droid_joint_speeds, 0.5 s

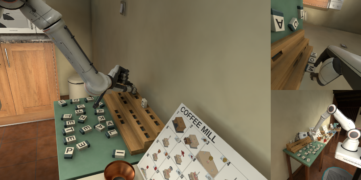R joints 1 41 107 -39 -64 -26, 791 147 144, 91 8 -41, -4 99 11, 13, tips 22 42 176, 22 89 178, 9 62 94, -14 59 84, -31 58 76. Torso joints 518. Base. Camera 423 -747 620, 36 81 -46, 93 -36 8

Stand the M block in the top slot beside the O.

[0.00, 0.02, -0.01, 0.02, -0.01, -0.02, 1.00, 0.000, 0.000, 0.000, 0.000, 0.002, 0.000, 0.000, 0.000, 0.000, 0.000, 0.000, 0.000, 0.000, 0.000, 0.000, 0.000, 0.000, 0.000, 0.000]
